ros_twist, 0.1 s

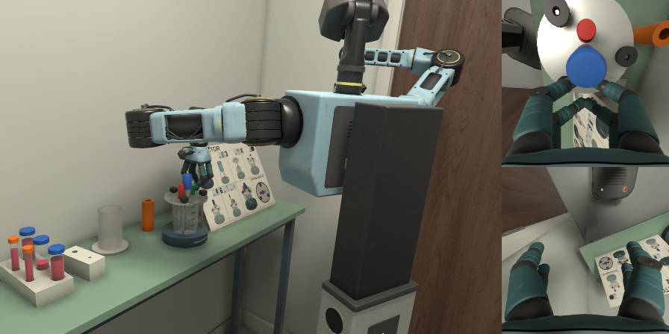R 365 -303 411, 0 0 -100, 0 100 0, 112, tips 19 -66 131, 19 66 131, -19 66 131, -19 -66 131. L 469 203 175, 1 1 -100, 89 46 1, 9, tips 19 11 129, 19 -14 131, -19 -5 127, -19 4 127. Base. Camera -627 680 546, 82 -51 -24, -51 -86 8

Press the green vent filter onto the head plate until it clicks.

right_twist: {linear: {x: -0.001, y: -0.003, z: 0.000}, angular: {x: 0.00, y: 0.00, z: 0.00}}
right_gripper: {position: 0.112}
right_thumb: {thumb_x: 0.000, thumb_y: 0.000, thumb_z: 0.000}
right_index: {index_x: 0.000, index_y: 0.000, index_z: 0.000}
right_middle: {middle_x: 0.000, middle_y: 0.000, middle_z: 0.000}
right_ring: {ring_x: 0.000, ring_y: 0.000, ring_z: 0.000}
left_twist: {linear: {x: -0.002, y: -0.002, z: -0.018}, angular: {x: -0.02, y: 0.01, z: 0.00}}
left_gripper: {position: 0.000}
left_thumb: {thumb_x: 0.000, thumb_y: 0.000, thumb_z: 0.000}
left_index: {index_x: 0.000, index_y: 0.000, index_z: 0.000}
left_middle: {middle_x: 0.000, middle_y: 0.000, middle_z: 0.000}
left_ring: {ring_x: 0.000, ring_y: 0.000, ring_z: 0.000}
cmd_vel: {linear: {x: 0.000, y: 0.000}, angular: {z: 0.00}}
